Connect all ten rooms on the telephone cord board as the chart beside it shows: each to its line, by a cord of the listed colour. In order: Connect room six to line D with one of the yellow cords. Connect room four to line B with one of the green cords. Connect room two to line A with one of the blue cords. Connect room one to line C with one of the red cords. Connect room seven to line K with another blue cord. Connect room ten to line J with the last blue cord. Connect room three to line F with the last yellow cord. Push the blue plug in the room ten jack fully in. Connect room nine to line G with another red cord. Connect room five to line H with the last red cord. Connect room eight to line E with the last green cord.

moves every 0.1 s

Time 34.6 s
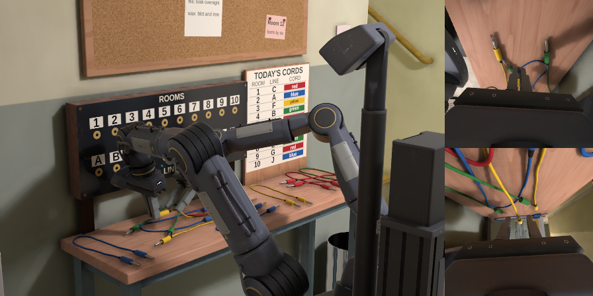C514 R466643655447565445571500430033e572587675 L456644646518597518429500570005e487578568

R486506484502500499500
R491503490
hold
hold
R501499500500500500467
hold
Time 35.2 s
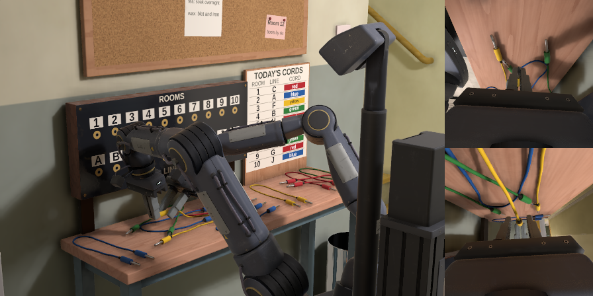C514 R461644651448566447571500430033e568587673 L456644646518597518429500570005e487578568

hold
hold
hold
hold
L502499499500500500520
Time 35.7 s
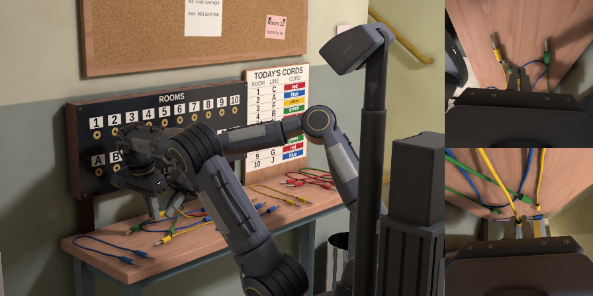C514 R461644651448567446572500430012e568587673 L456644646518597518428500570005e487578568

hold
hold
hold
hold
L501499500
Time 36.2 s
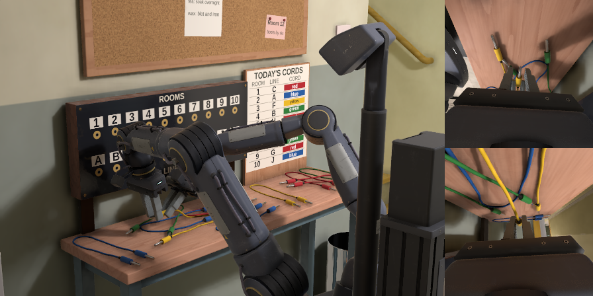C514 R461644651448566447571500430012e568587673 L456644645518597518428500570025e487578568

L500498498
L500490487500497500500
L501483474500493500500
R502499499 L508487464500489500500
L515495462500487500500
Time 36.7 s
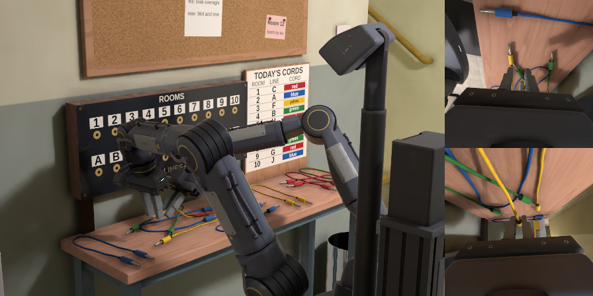C514 R461645651448567446572500430012e568587673 L458639633515597521420500560025e492575559

L512498476500492500500
L505499492
L501500500
hold
L501499500500500500500
hold
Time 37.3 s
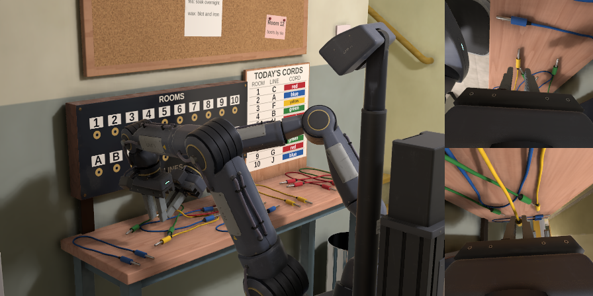C514 R461645651448566447571500430012e568587673 L460639629514597521417500556025e496573553

hold
L502499500
hold
L501499500
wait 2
L500514499
L499528498500501500500
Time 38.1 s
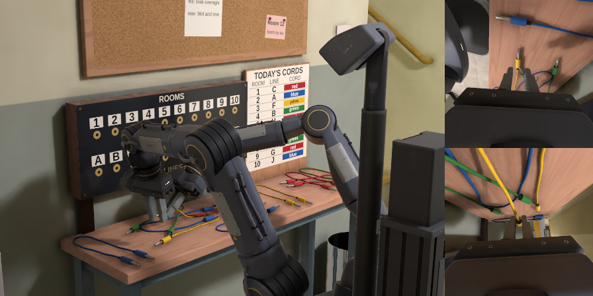C514 R461644651448566447571500430012e568587673 L460641629514597521418500557025e496573553

L499531497
L499526498
L500521499
L500516499
L501508499
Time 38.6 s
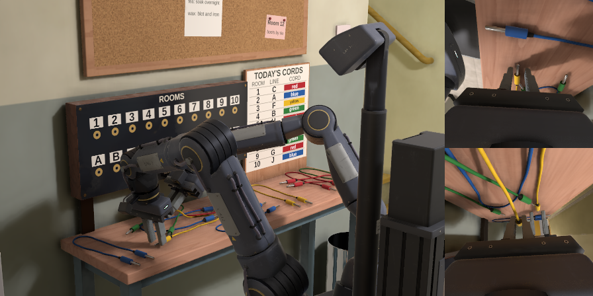C514 R461645651448566447571500430012e568587673 L459655629515597521418500557025e493574555

hold
L501499500
L501499500500501500475
hold
hold
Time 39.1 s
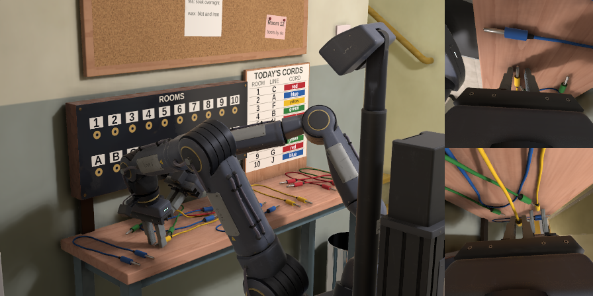C514 R461645651448566447571500430012e568587673 L459656629515597521419500558025e493574555

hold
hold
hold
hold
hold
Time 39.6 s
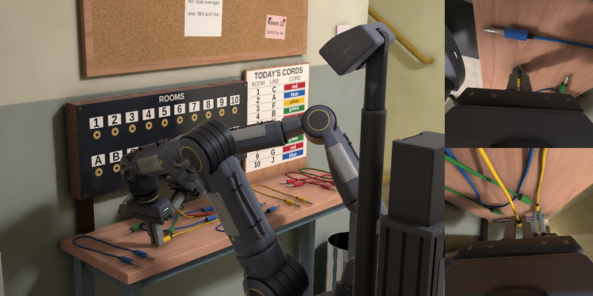C514 R461645651448566447571500430012e568587673 L459656629515597521419500558005e493574555

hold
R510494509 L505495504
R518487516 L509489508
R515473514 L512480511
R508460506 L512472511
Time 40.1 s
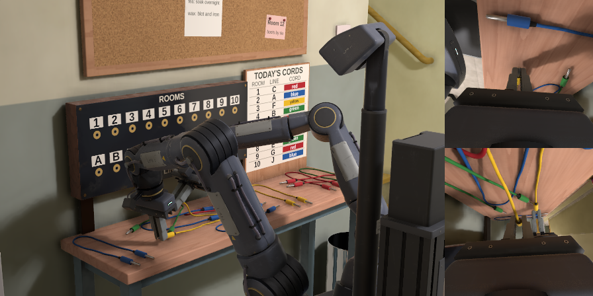C514 R466638656448566447571500430012e573585674 L462651632515597521418500558007e494574556

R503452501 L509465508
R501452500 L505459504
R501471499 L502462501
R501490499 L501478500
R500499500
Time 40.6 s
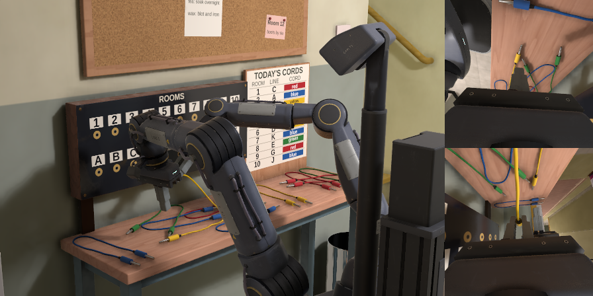C514 R467621656448567447571500430012e574583670 L464634634515597521418500558000e496573555

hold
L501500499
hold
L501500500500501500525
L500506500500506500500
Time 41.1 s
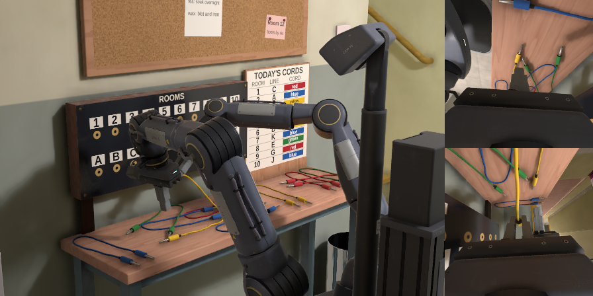C514 R467621656448566447571500430012e574583671 L464634634516597521420500559000e496573555

L500513499500511500500
L500517499500513500500
L500516499500512500500
L500509499500507501500
hold
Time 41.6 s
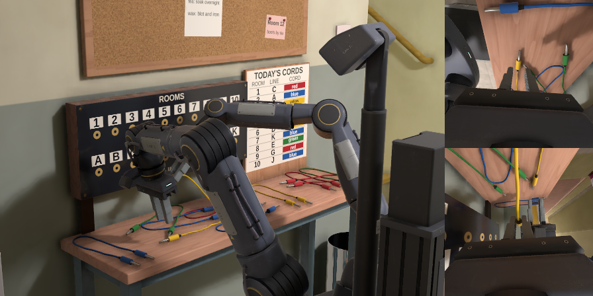C514 R467621656448566447571500430012e574583671 L464642634519597517432500573025e494574557

L501499500
L501499500500500500500
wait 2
L499512499500501500500
L497525498
L498527497500501500500
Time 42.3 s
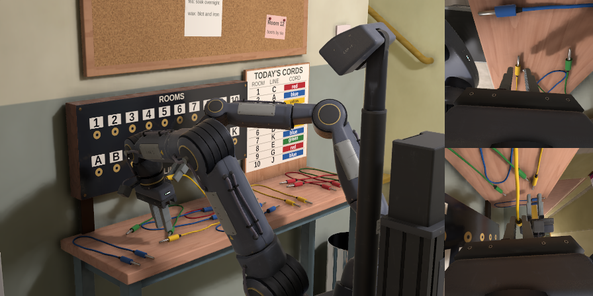C514 R467621656448566447571500430012e574583671 L463649633519597517433500574025e492575558

L499522498501501500500
L500517499
L500514499
L501507500
hold
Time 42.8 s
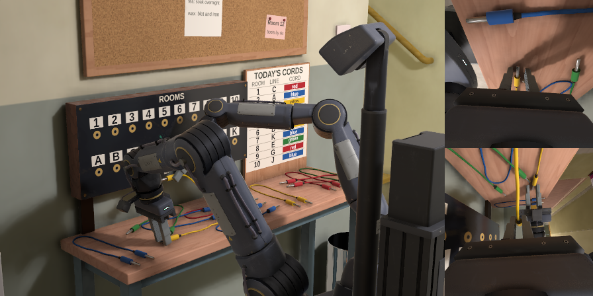C514 R467621656448566447571500430012e574583671 L463656633519597518433500574025e491575559

hold
L501499499500500500475
hold
hold
hold
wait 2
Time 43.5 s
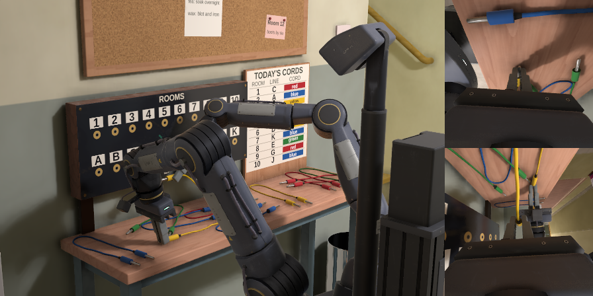C514 R467621656448566447571500430012e574583671 L463656633519596518433500574005e491575559

hold
hold
L500478500
R501498500 L500456500
L501447500
L501450500
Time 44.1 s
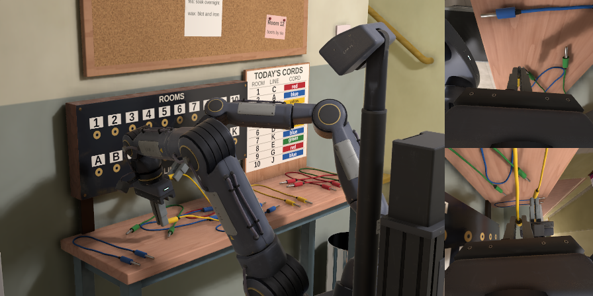C514 R467621656448566447571500430012e574583671 L462641633519597518433499574005e493574557

L501449500
L502452500
L502471500
L501490499
hold
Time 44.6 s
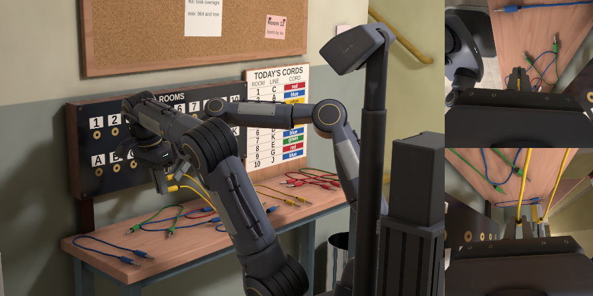C514 R467621656448566447571500430012e574583671 L463623633519597518433500575005e494574557

hold
L501500500
hold
L501500500
L501500500
L501500500
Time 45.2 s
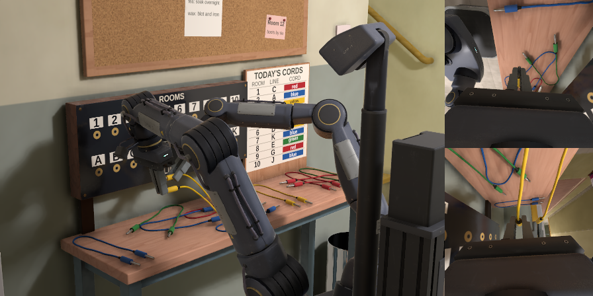C514 R467621656448566447571500430012e574583671 L463623633519596518433500575005e494574557

hold
hold
R507498505 L506498505
R513496511 L512496510
R519494517500501500500 L518494516
R522492519500503500500 L522492518500501499500
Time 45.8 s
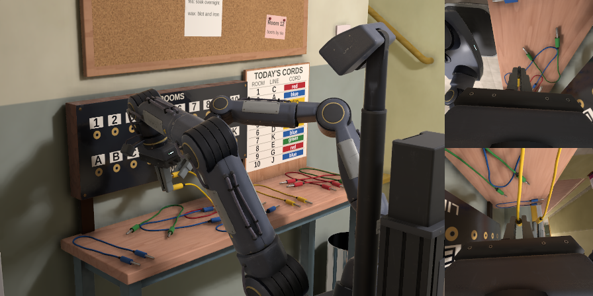C514 R471619661447566447571500430012e578582671 L467622637519597518433500574005e494574559

R519489516500507500500 L523486513501505498500
R514488510500511500500 L520479504503508496500
R511487505500515500500 L516475493504511494500
R509486503500517500500 L512476483505513493500
R508485502501518501500 L507484475505514493500
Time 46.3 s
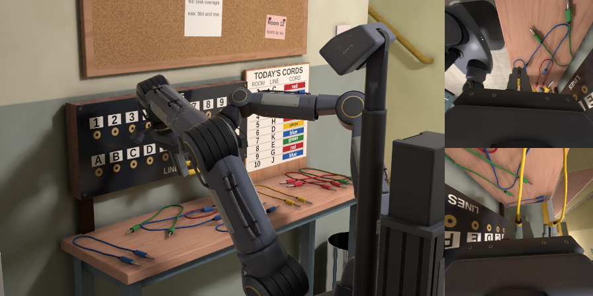C514 R479613666437566460554500416012e591576667 L476611637530594518446501584005e495573559

R507485501501518501500 L503492470504514493500
R507486501500518500500 L501498473503511494500
R508486501500518500500 L500500480502508495500
R509485501500519501500 L500500488501505497500
R509485501500519501500
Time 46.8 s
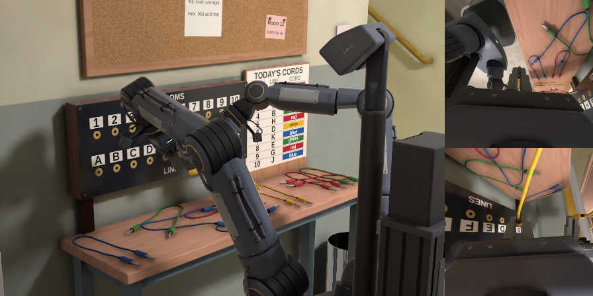C514 R483605667426566485521501402012e602571657 L477610625543589517463500593005e496573553

R510485501500518500500
R510486501500518500500
R510486501500519501500
R511486501500519501500
R511486501500519500500
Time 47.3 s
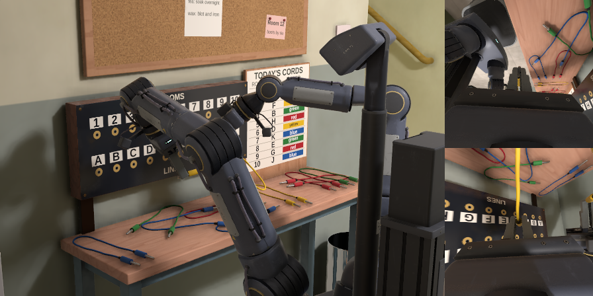C514 R488598668425565511486501401012e609569651 L477610625543589516463501593005e496573553

R510488502500519500500
R509489503500519501500
R509489504500518501500
R506491506500519500500
R502494509500519500500
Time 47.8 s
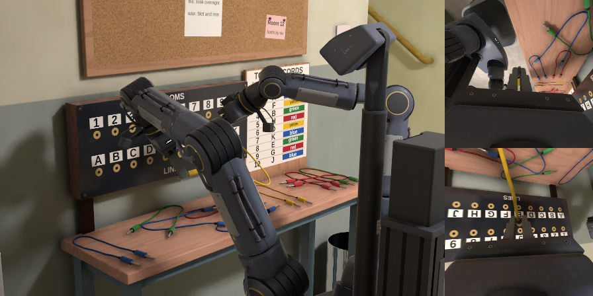C514 R492592670433564537452500412012e608569648 L477610625543589516463500593005e496573553

R494500514500518500500
R489504519500518500500
R487506519500515500500
R490505514500510501500
R495503508500505501500
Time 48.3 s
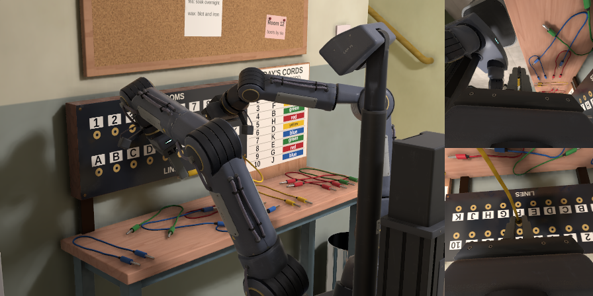C514 R487594679446564555429500430012e596568646 L477610625543589516463500593005e496573553

hold
hold
hold
hold
hold
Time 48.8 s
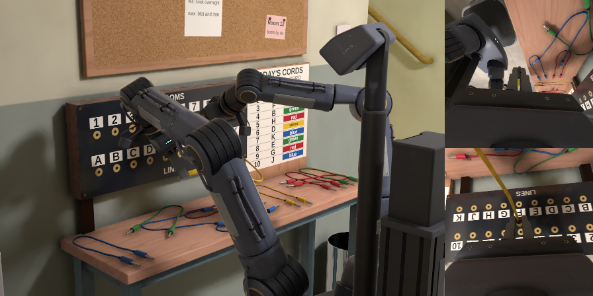C514 R486594679447564555428500431012e595568646 L477610625543589516463500593005e496573553

L501499499
hold
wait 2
R497497504
R493494508500500499500
R488491513
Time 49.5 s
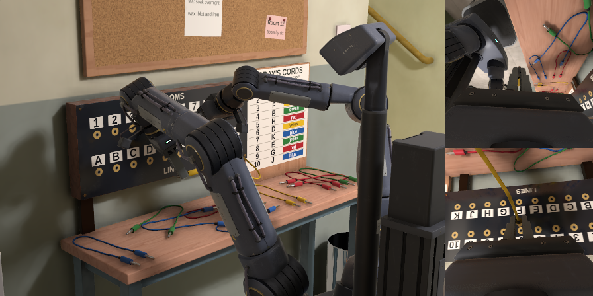C514 R484593682448565555428501431012e593569647 L477610625543589516463500593005e496573553

R485489515499500500500
R487491514
R490495512
R491498510
R491499509
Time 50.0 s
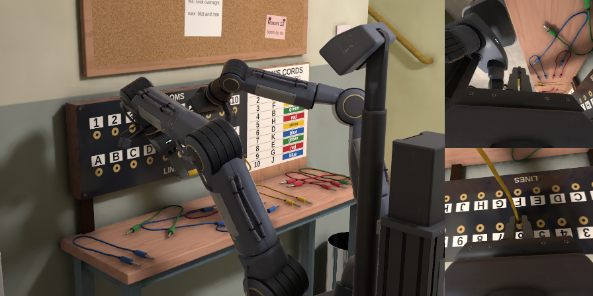C514 R477590689448565555428500431012e584570648 L477610625543589517463500593005e496573553

R492499509
R491499511
R490499512
R489500513
R489500513
